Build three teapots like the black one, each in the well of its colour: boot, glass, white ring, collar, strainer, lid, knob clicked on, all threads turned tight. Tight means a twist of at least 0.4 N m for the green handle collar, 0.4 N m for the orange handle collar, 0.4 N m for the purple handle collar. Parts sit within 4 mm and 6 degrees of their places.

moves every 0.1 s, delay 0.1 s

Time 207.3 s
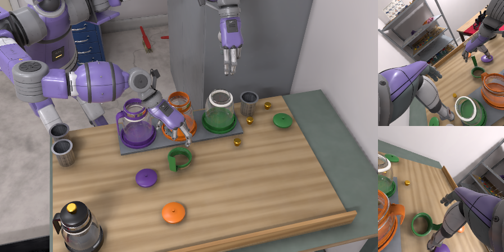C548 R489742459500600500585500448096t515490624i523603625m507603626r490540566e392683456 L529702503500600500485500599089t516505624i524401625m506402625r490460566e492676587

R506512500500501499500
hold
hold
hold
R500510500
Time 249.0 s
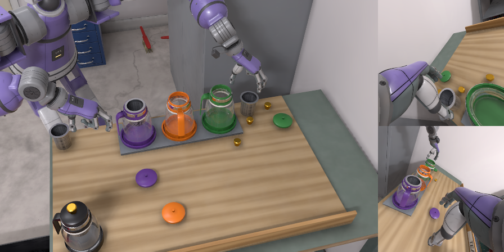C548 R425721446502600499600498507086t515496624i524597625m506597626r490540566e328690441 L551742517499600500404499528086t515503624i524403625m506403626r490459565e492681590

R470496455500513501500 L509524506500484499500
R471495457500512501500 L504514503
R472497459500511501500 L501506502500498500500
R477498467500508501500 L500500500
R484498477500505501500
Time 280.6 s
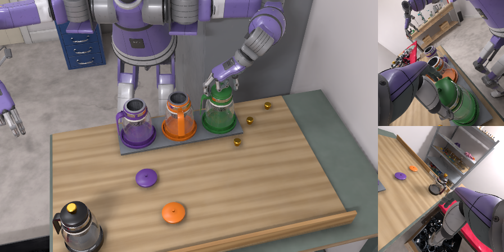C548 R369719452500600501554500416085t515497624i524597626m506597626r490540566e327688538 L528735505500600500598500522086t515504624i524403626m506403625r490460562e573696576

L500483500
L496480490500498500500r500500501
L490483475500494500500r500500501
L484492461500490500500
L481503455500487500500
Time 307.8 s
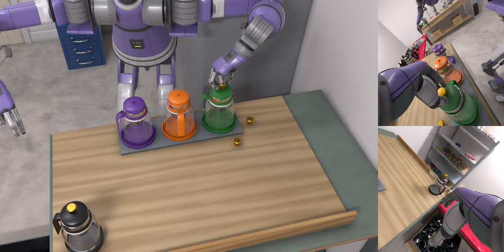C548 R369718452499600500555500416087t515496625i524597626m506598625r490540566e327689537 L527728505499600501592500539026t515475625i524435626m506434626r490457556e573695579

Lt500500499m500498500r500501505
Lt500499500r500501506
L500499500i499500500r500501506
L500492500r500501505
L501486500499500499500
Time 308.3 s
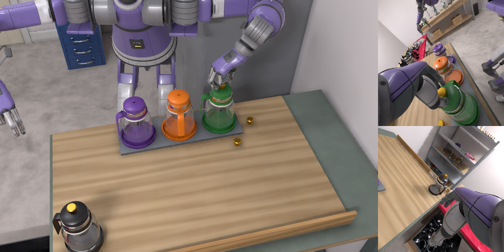C548 R369718452499600500555500416087t515496625i524597626m506598625r490540566e327689537 L527727505499600501592500539030t515476625i524431626m506431626r490459563e573695579

L501490500
hold
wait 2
Lt500494500i500506500m500506500
hold
Lt500494500i500506500m500506500
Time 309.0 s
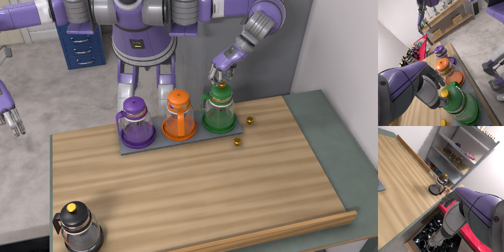C548 R369718452499600500555500416087t515496625i524597626m506598625r490540566e327689537 L528724505500600500592500539027t515474625i523433626m506432626r490459565e573695578

Lt500495500i500506500m500506500
Lt500495500i500506500m500506500
Lt500495500i500506500m500506500
Lt500495500i500506500m500506500
Lt500495500i500506500m500506500
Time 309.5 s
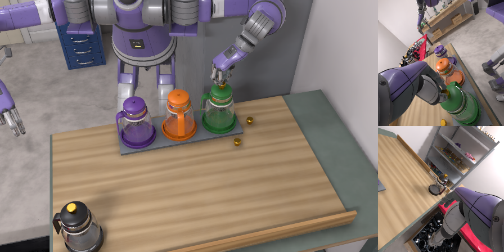C548 R369718452499600500555500416087t515496625i524597626m506598625r490540566e327689537 L528724505500600500592500539008t515465625i524443626m506443626r490459565e573695578

Lt500495499i500505499m500505499
Lt499495499
L500502500t501488496i498507498m499506497
L500505501t503472486i496515494m498514492r500500497
L500508501t505466481i495518491m498517490
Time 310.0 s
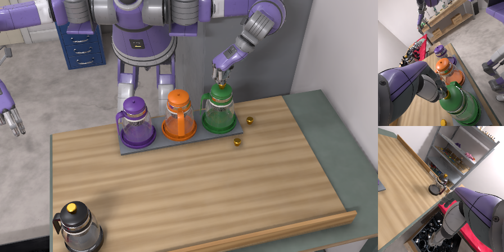C548 R369718452499600500555500416087t515496625i524597626m506598625r490540566e327689537 L528724505500600500592500539000t515458624i523449625m506449625r490459565e573695578

L501511500t508456468i493524485m497522484r500500497
L501513500t508456468r500500497
L502517501m497521485
L504518501t508459469i493521487r500500497
L505518501t507463475i494518490m498518488r500499497
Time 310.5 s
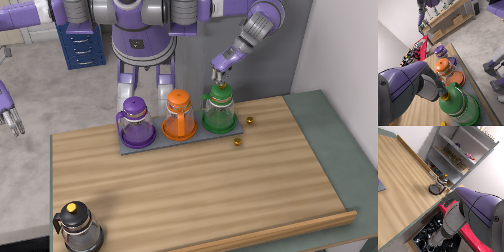C548 R369718452500600500555500416087t515496625i524597626m506598625r490540566e327689537 L526725505499600499592501539000t514453622i523454623m506453623r490459561e573695579

L505515501t507465477i495516491m498517489
L505510501t507466478r500499498
L504504501t506467480i495515492m498516490r500499499
L503500501t506467479i495516491m498516489
L502498500t505470482i495516492m498514491
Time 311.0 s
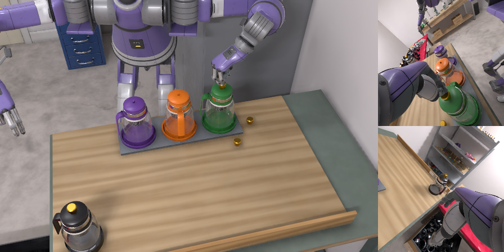C548 R369718452499600500555500416087t515496625i524597626m506598625r490540566e327689537 L527725505500600500592500539000t515453622i523452624m506453624r490458557e573694579

Lt505471483i495516492r500500501
Lt505470482
Lt504472484i495516492m498513492
Lt504475487i496514493m498512493r500499498
Lt502479488i497512494m498509494
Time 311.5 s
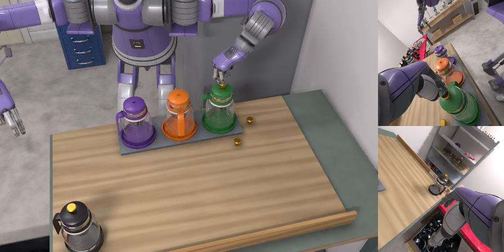C548 R369718452499600500555500416087t515496625i524597626m506598625r490540566e327689537 L528724505500600500592500539000t515453622i523451625m506453624r490458558e573694579

Lt501489492i500505497m498502497r500501500
Lt499509499i502489502m498489501r500501505
Lt498523501i500480502m498479502r500503509
Lt499525503i502483501m499479503r500502508
Lt499516502i500489499
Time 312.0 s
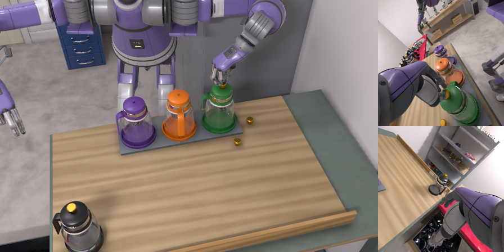C548 R369718452499600500555500416087t515496625i524597626m506598625r490540566e327689537 L528724505500600500592500539016t515467622i526436627m506437625r490460563e573694579

Li498496499m500496500
hold
L500501500t500500501
L499507500m501501500
L499513500
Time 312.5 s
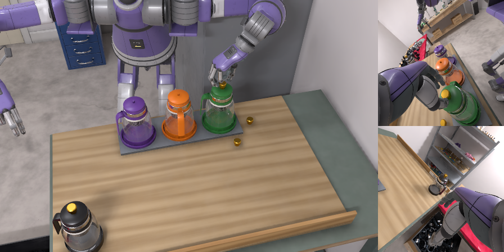C548 R369718452499600500555500416087t515496625i524597626m506598625r490540566e327689537 L528725505500600500592500539033t515477624i524430626m505429626r490460566e573694579

Re500500501 L500510500t500499500e499504502
Li499501499m500501499
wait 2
Lt500498500i500501500m500502500
Lt500496500i500503500m500504500
Lm500504500
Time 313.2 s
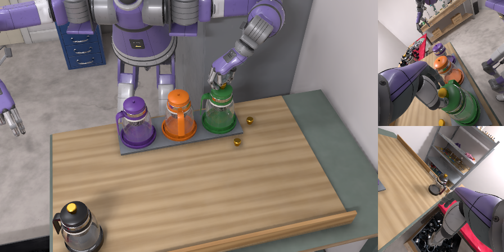C548 R369718452499600500555500416087t515496625i524597626m506598625r490540566e327689537 L528728505500600500592500539030t515476624i523431625m506431625r490460566e573695579

Lt500496500i500503500m500504500
Lt500496500i500503500m500504500
Lt500496500m500504500
Lt500501500i500503500m500499500
Lt501496499i500499500m500501499
Lt501492498i500501500m500503499r500500498
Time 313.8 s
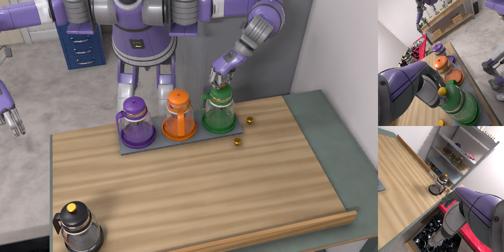C548 R369718452499600500555500416087t515496625i524597626m506598625r490540566e327689537 L528728505500600500592500539021t515472625i524435625m506437625r490460566e573695579

Lr500500497
L500499500t500495499r500500497
L500497500i499503499r500500497
L500495500t500495499m500504499r500500497
L500496500t500494499r500500497
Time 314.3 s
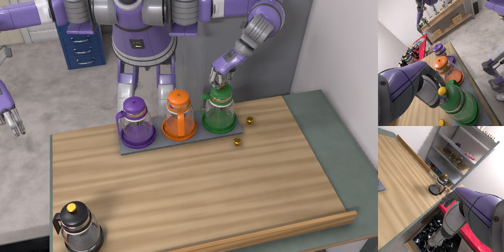C548 R369718452499600500555500416087t515496625i524597626m506598625r490540566e327689537 L528727505500600500592500539020t515471624i524435625m506437625r490460562e573695579

Lr500499498
Lr500499498
hold
Lt500493498r500499499
L500502499r500499499
L500504498i500503499m500504498
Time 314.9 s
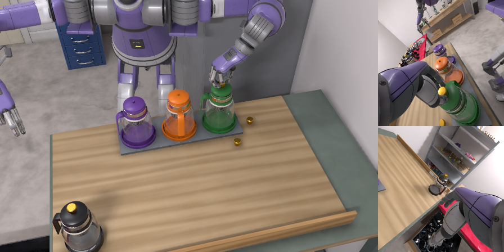C548 R369718452499600500555500416087t515496625i524597626m506598625r490540566e327689537 L528726505500600500592500539020t515471624i523435625m506437626r490459558e573695579

L501504499
L501503500499500500500
Lt500492498r500499499
hold
hold
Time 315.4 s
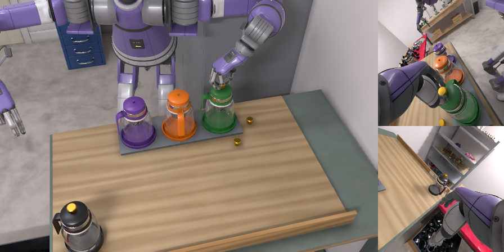C548 R369718452499600500555500416087t515496625i524597626m506598625r490540566e327689537 L528728505500600499592500539020t515471624i524435625m506437625r490458557e573695579

Lt500494499m500503499
Lt500498500i500501500m500501500
Lt500501500i500499500m500499500
Lt500501500i500498500m500499500
Lt500502500i500498500m500498500
Lt500502500i500497500m500497500
Lt500506500i500494500m500493500r500501502
Lt500507500i500493500m500492500r500501505
Li500496500r500501505
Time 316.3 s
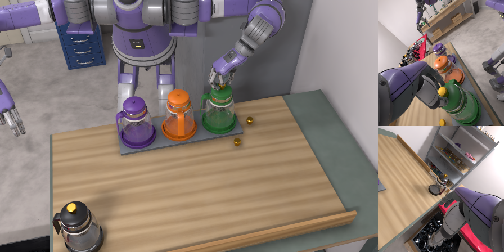C548 R369718452499600500555500416087t515496625i524597626m506598625r490540566e327689537 L528728505500600499592500539029t515475624i524431625m506432625r490457557e573695579

Lm500497500r500501505
Lr500501504
Lm500499500r500501503
L500499500r500501502
L500489500
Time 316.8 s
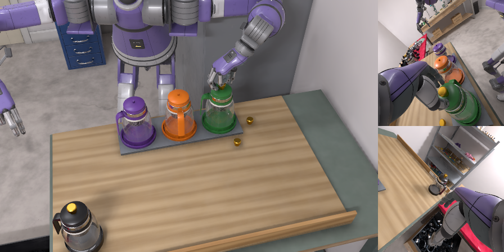C548 R369718452499600500555500416087t515496625i524597626m506598625r490540566e327689537 L528728505500600499592500539039t515480624i524427625m506426625r490459565e573695579

L502480500500503500500
L512480500500512500500
L523486501500521500500
L526495501501526500500
L525501500501528500500
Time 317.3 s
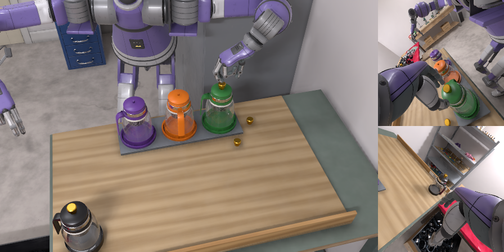C548 R369718452499600500555500416087t515496625i524597626m506598625r490540566e327689537 L535720505500600499598500518039t515480624i524427625m506426625r490460566e574694575

L524505500500528500500
L524508501500528499500
L523513501500528499500
L523521500500528499500
L521533500500525499500
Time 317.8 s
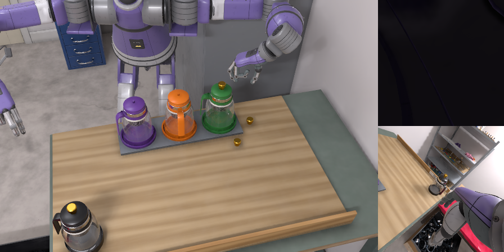C548 R369718452499600500555500416087t515496625i524597626m506598625r490540566e327689537 L548724505499600499594500465039t515480624i524427625m506426625r490460566e575692564

L519543500501521500500
L514547500500515500500
L510551500500510499500
L506548500500506499500
L504544500499503500500
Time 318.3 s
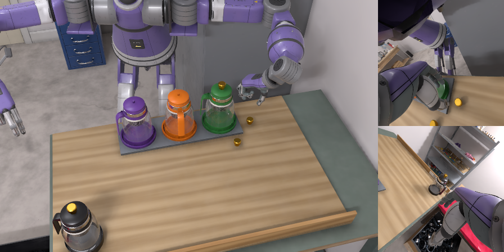C548 R369718452499600500555500416087t515496625i524597626m506598625r490540566e327689537 L556749505499600500579501439039t515480624i524427625m506426625r490460566e574692558

L502536500499502500500
L501527501
L500514500
hold
hold
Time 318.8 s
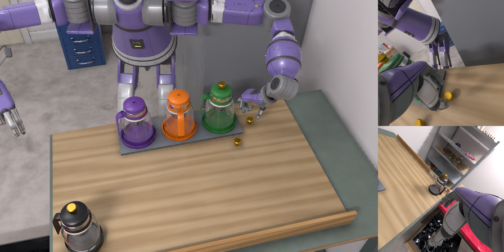C548 R369718452499600500555500416087t515496625i524597626m506598625r490540566e327689537 L557764505499600500577500436039t515480624i524427625m506426625r490460566e574694555

hold
hold
L500510501500500499500
L500520501501500499500
L500521500
L500517500
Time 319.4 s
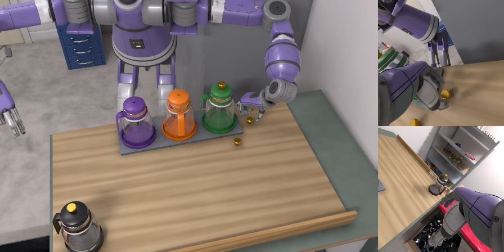C548 R369718452499600500555500416087t515496625i524597626m506598625r490540566e327689537 L557769505500600500577500436039t515480624i524427625m506426625r490460566e574694554

L499509500
L500502500
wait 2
L500500500t500495500i500504501m500505500
hold
Lt500495500i500505500m500505500
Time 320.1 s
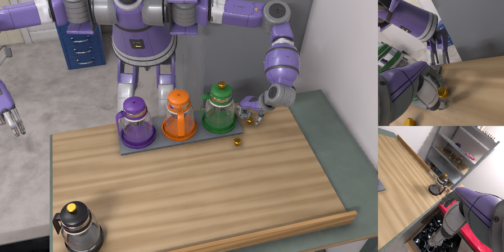C548 R369718452499600500555500416087t515496625i524597626m506598625r490540566e327689537 L557772505500600500577500436037t515479624i524427625m506427625r490460566e574695552

Lt500496500i500507500m500505500
Lt500496500i500506500m500505500
Lt500496500i500506500m500505500
Lt500495500i500506500m500505500
Lt500500499i500502500m500503500
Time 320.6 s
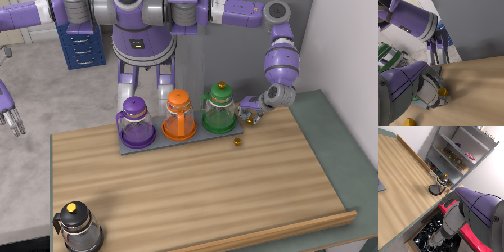C548 R369718452499600500555500416087t515496625i524597626m506598625r490540566e327689537 L557772505500600500577500436022t515473625i524436626m506435626r490460566e574695552

Lt501495499i499503499m500502499
Lt501490497i499504498m500503498r500499498
Lt501486497i499505498m500504498r500500497
Lr500500497
L500494500i499507498m500505498r500500497
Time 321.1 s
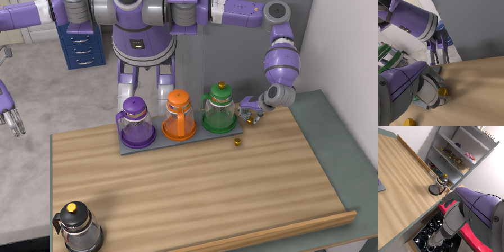C548 R369718452499600500555500416087t515496625i524597626m506598625r490540566e327689537 L557772505500600500577500436020t515472624i524438626m506437625r490459564e574695552

L500483500t501489497m500506498r500500497
L499470500r500500497
L498460500500499500500
L497453500r500499497
L495449499500499500500
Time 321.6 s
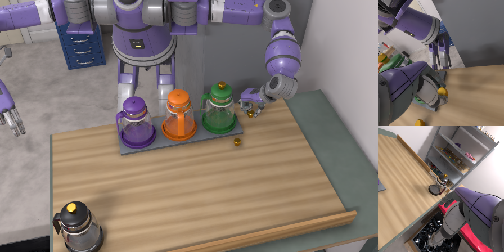C548 R369718452499600500555500416087t515496625i524597626m506598625r490540566e327689537 L556760505500600500578500437019t515471624i524438626m507437625r490460559e574693556

L492449499501498500500
L489450498501497500500t501488497i499506498r500499499
L484451497500496500500
L478453497500494501500
L472457496501491501500r499499499
